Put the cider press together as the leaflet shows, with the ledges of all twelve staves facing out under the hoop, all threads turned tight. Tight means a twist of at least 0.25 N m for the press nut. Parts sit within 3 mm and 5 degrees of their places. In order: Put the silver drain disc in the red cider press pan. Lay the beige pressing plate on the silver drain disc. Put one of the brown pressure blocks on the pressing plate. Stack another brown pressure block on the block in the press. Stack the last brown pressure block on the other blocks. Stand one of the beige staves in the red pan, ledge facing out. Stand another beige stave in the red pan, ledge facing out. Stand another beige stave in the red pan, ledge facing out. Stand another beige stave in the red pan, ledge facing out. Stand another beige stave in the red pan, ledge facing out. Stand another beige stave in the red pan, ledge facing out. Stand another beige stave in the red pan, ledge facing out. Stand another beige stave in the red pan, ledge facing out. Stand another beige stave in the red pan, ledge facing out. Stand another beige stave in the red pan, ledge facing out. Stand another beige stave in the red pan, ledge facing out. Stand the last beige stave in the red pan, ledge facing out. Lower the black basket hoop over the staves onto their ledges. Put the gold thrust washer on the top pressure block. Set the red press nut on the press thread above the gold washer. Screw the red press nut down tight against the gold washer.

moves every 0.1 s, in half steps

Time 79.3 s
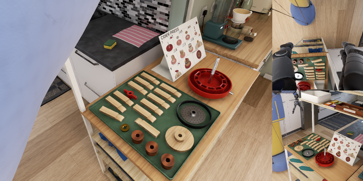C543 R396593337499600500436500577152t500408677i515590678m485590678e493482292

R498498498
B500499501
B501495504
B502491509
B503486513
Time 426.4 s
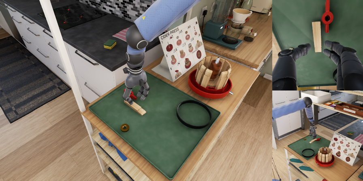C543 R497662405500600500574500567040t500468677i515530678m485530678e577497396

R506538494500472498500e514568520
R502528496e504548510
Re500524504
hold
hold
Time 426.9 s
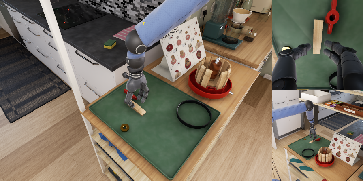C543 R497667404500600500569500572040t500468677i515530678m485530678e579506399

R500502494
R498506492e506526506
R496514494e512536510
R498520498e510546510
R498526498e510552510
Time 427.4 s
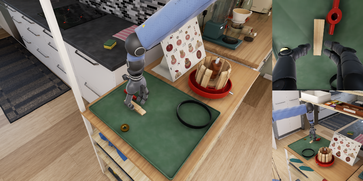C543 R497671404500600500569500572040t500468677i515530678m485530678e581511400

R500530496e512558510
R500526496e510552508
R500518496e510540508
hold
hold
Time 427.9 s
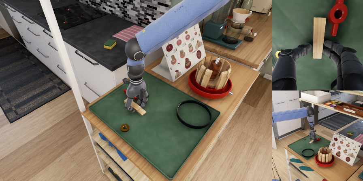C543 R497675404500600500570500572040t500468677i515530678m485530678e583521402

Rt500506500i500495500m500495500
hold
R500500498t500506500i500495500
Rt500506500i500495500m500495500
Rt500502500i500495500
Ri500499499m500499500
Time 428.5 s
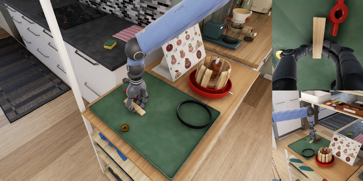C543 R497675404500600500569500572029t500473677i515525679m485525678e583521402

Rt500508497i500495498m500496498
Rt500515495i500490497m500491497
Rt500519493i500486496m500487496
hold
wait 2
R502478494500500502500e518504508
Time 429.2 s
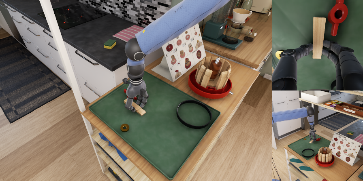C543 R497675404500600500569500572027t500475676i515524678m485524678e583521402

R508452488500504504500e544506517
R527426473500514510500
R547414451498524516500
R561404444495532522500
R572416438491536524500
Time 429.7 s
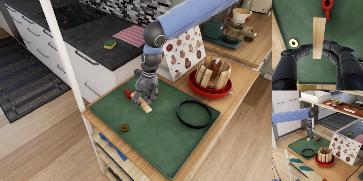C543 R508656394487599500581511558026t500475676i515524678m485524678e607515410

R577434450487538524500
R581454464485536524500
R581466474485536524500
R582476482485536524500e672526500
R582484488483534524500e672534488
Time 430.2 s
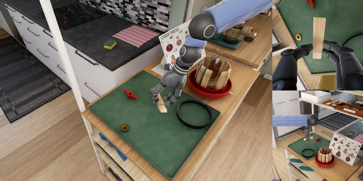C543 R528645387465594496590535526026t500475676i515524678m485524678e649518414

R584490492483534524500e671540478
R584496492481532524500e671546468
R582492498481532526500e671536456
R584502496479530523500e663544444
R582498498477530523500e658544434
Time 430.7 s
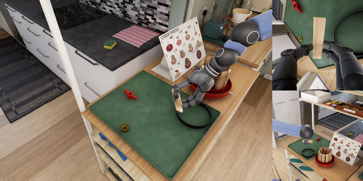C543 R549644387445583495584555493026t500475676i515524678m485524678e692527405

R584498500475530523500e652534426
R586502500475530525500e648532416
R590500502473530527500e640524407
R596502502467532527500
R596504504463532529500
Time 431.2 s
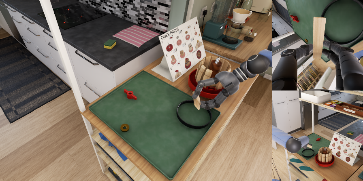C543 R573644388426567494563565456026t500475676i515524678m485524678e728534383

R590506508463528529500
R584508512463526529500
R576510516463524527500
R570512520461522527500i500486495m500487496
R563512524461518527500
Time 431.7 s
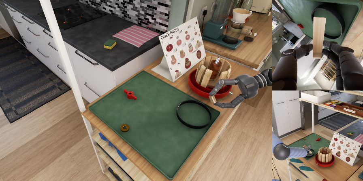C543 R591646392412547493537557427026t500475676i515524678m485524678e747535365

R557514527459518527500
R551516531457516527500
R545518533457514527500
R539518535459512525500
R533518533461510525500e463538535
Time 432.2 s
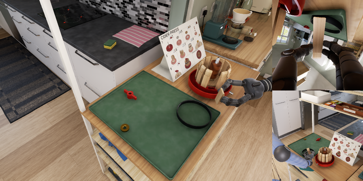C543 R605650401403522492515531406026t500475676i515524678m485524678e746540365

R531516533463510525500e461550533
R527518533463510523500e459560531
R525530529465510521500
R519534522474508519500
R510538510486504512500
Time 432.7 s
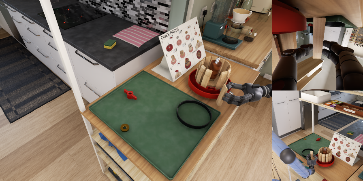C543 R614657410400500496504502400026t500475676i515524678m485524678e737553372

R500530502
R494514498498502502500
hold
R496500496
hold
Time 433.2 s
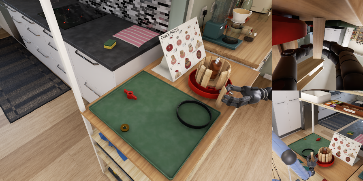C543 R614660410400499496504500400026t500475676i515524678m485524678e735559373

R500496498
hold
hold
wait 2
Rt500514495i500488496m500489496
Rt500506499i500495499m500495499
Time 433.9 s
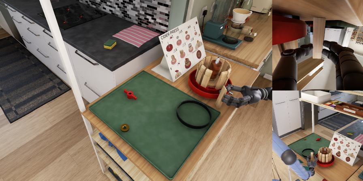C543 R614660410400499496504500400026t500475676i515524678m485524678e735558373

Rt500499500i500501500m500501500
Rt500498500i500502500m500502500
Rt500497500i500503500m500503500
Rt500497500i500504500m500504500
Rt500495500i500505500m500505500
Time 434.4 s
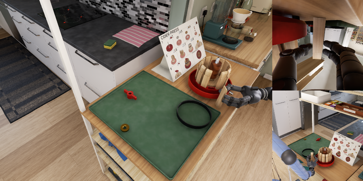C543 R614660410400499496504500400035t500471677i515528678m485528678e735558373

hold
hold
hold
hold
R512496496
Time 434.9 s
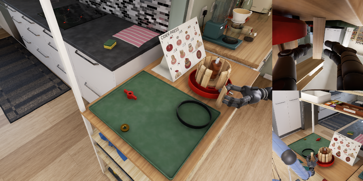C543 R614660410400499496504500400041t500467677i515531678m485531678e735558373

R532492499502500498500
R544472501508492492500
R546450501518482482500e555428463
R530438501523478479500e559422455
R516440500523478479500e551430459
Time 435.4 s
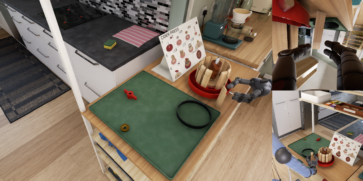C543 R623652411402511486515511402042t500467677i515531678m485531678e745546366

R502446500523476479500e535444471
R498446500523476477500e529452473
R498444500525476475500
R500442500525476475500
R498444498525474475500t500506500i500495500m500495500
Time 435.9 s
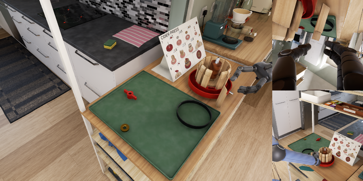C543 R623640411409532474535525410042t500467677i515531678m485532678e753534358

R492450498529470473500t500512500i500488500m500488500
R486454498531466469500t500505498i500496499m500496499
R478466499535464465500t500503500i500497500m500497500
R472480497537462463500t500502500i500498500m500499500
R466490495539460461500t500509498i500493499m500493499
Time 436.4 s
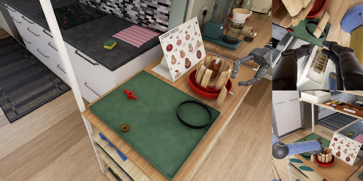C543 R620633411434566465569534436024t500477676i515523678m485524678e749531363

R464494495539460461500t500503500i500496500m500496500
R464496495539460461500t500504499i500497499m500497499
R466498495541460459500t500498502i500500501m500501501
R468504493541460459500t500501500i500498500m500499500e420486572
R468510493541460461500t500498501i500500501m500500501
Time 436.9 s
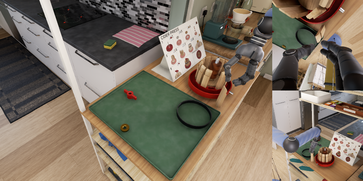C543 R613634410468591475592524471017t500480676i515519678m485520678e733530380

R472516493539462461500
R474522493537466463500i500501500
R480518496531472471500
R486514494523478479500
R492506496512488488500
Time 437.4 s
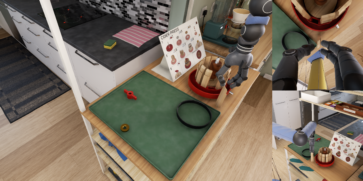C543 R609639410499600499600501502018t500479677i515520678m485520678e713529394

R496500496506496494500
hold
hold
R502500496
R504504496498502500500e504492498
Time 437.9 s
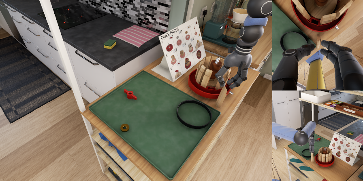C543 R609640410500600501600500503018t500479677i515520678m485520678e711529396

R504512496e500492500
R500518498e498490502
R498526498e494492504
R498528498e492490506
R500522496e496492504
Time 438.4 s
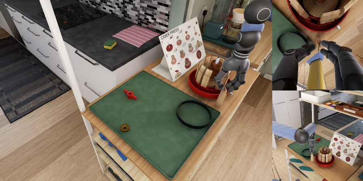C543 R609646410500600499600500502018t500479677i515520678m485520678e709526397

R500516496e498502502
R500506496
hold
hold
Rt500504500i500496500m500495500
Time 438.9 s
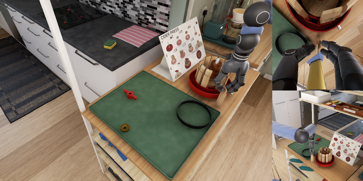C543 R609648410500600500600500502018t500479677i515520678m485520678e709526397

Rt500505500i500495500
Rt500505500i500495500m500494500
Rt500505500i500495500m500494500
Rt500505500i500495500m500494500
Rt500503499i500498499m500498499
Rt500508496i500495497m500494497
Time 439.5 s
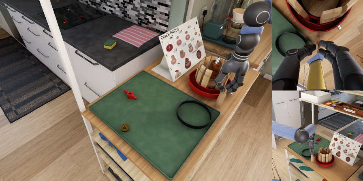C543 R609648410500600500600500502007t500485678i515514679m485514679e709526397

Rt500513493i500491495m500490495
Rt500514493i500489495m500489495
Rt500514494i500489496m500488495
hold
hold
R498476498500506500500
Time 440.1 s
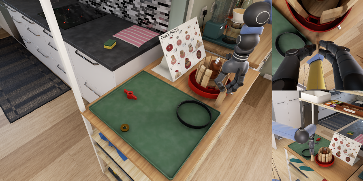C543 R609648410500600500600500502005t500486676i515514678m485513678e709526397

R494456500500516500500
R490446500500544500500
R488452500500570498500
R486456506498588498500e494488504
R484460510498594498500e490488506
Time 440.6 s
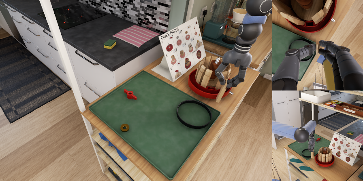C543 R607637411500600499591499458005t500486676i515514678m485513678e709523397

R484464516498596498500
R486470520498596498500
R487474528498596498500
R487476532498596496500e488496508
R487480536498596496500e486492508
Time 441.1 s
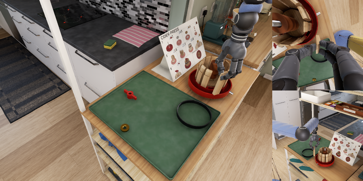C543 R603630418500600496526496404005t500486676i515514678m485513678e705521399

R487480538500588496500e484492510
R497486548500562496500e486480508
R505496558500532498500e488462506
R511516546500512500500e486468504
R507520528e488480504
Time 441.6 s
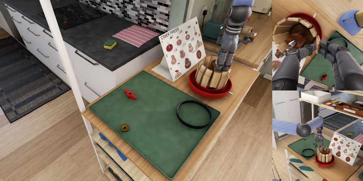C543 R603629430500600495479495402005t500486676i515514678m485513678e701515400

R504516508502500500500e496494502
Re500498500
hold
hold
hold
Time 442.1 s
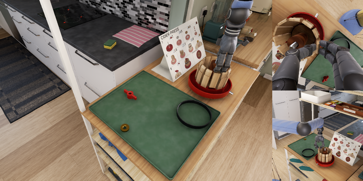C543 R604632432500600496479496402005t500486676i515514678m485513678e700513401

hold
R498500498
R498504496500500502500
R500506496
R500508496500500502500
R500508496
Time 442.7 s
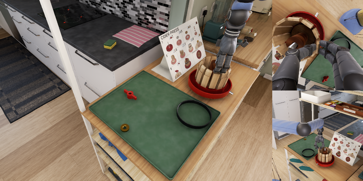C543 R604634432499600495479495402005t500486676i515514678m485513678e701514400

R498508496
R498508496
R498508496
R500508496
R500508498
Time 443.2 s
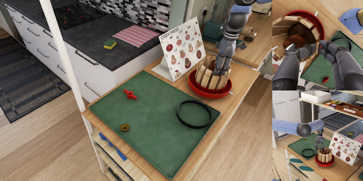C543 R604637432498600495479495402005t500486676i515514678m485513678e701515401

R500508498
R498508496
R500508496
R500508498
R500508498
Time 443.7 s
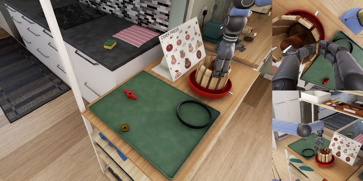C543 R604640432499600495479495402005t500486676i515514678m485513678e700517401

R498508496
R500508496
hold
R500496498
hold
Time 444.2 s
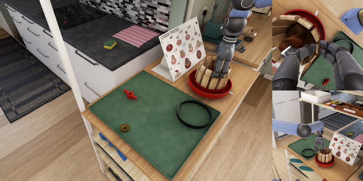C543 R604641432499600495479495402005t500486676i515514678m485513678e700517401

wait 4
Rt500507498i500494498m500494498
Rt500501500i500499500m500499500
Rt500499500i500502500m500501500
Rt500497500i500503500m500503500
Rt500497499
hold
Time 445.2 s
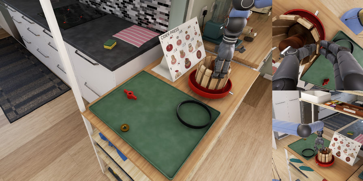C543 R604641432499600496479496402009t500485676i515517678m485516678e700517401

Rt500497500
hold
R500486500t500496501
R500468498
R494446488t500487501i500508500m500508500
R485428472500498500500t500482500i500516500m500516500
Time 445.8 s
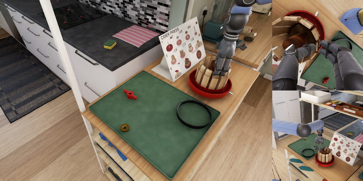C543 R604637432498600496479496402013t500481676i515517678m485517678e701516400

R467436447500496500500t500478500i500523500m500523500e488462502
R450470421500492498500t500476500i500527500m500526500e468458511
R438512410502490498500t500475500i500528500m500528500e449482521
R436546416502490498500t500474500i500528500m500528500e441512527
R438566426502492500500t500477499i500527499m500528499e435528528
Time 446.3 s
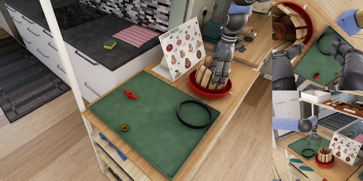C543 R591632414499600498485498401093t500442677i515557679m485557679e692510404

R440576430502492500500t500475500i500523500m500524499
R442578435502492500500t500476500i500521500m500524499
R442580435502492500500t500485501
R446578439502492502500t500493501i500510500m500509500e430546518
R453578447502492502500t500494499m500503500
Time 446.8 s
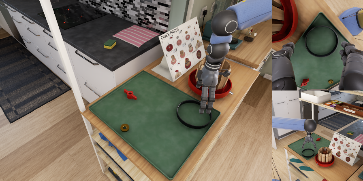C543 R577651399501600499492499400152t500412677i515587679m485589678e671520411

R467570463t500497499i500502500
R482552482
R496534492e506544498
R500514498e510530496
Re508508498
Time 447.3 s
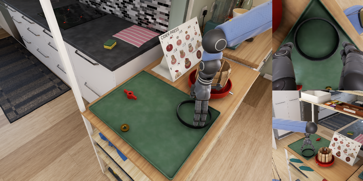C543 R572666393500600499494499400152t500409677i515590679m485591678e665530412

hold
hold
Rt500498499i500502499m500502499
Rt500491495i500509495m500509496
Rt500481488i500519489m500519489
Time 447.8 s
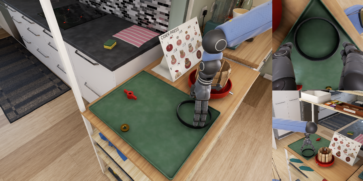C543 R571666393500600500494500400152t500406675i515593677m485593677e665530412

Rt500476483i500524485m500523485
Rt500481485i500520486m500519486
Rt500490491
hold
hold
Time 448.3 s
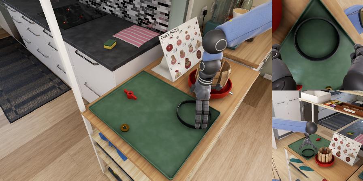C543 R572666393500600500494500400152t500381657i515619660m485618661e665530412

hold
R502500500t500511509i500491505m500491506
R504504502500498498500t500503503i500499501m500499501
R504512502t500507505i500495503m500495503
R500520500t500506505i500496502m500497501
R500528498t500505504i500490506m500492505
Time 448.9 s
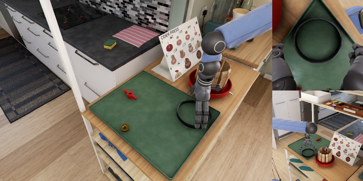C543 R572669394501600499495499400152t500388663i515614663m485613664e664531412

R500530498t500504504i500497502m500497502
R500526496t500502501i500495503m500496503
R498518496t500507504i500495503m500495503
R498508496t500501500i500497502m500498502
hold
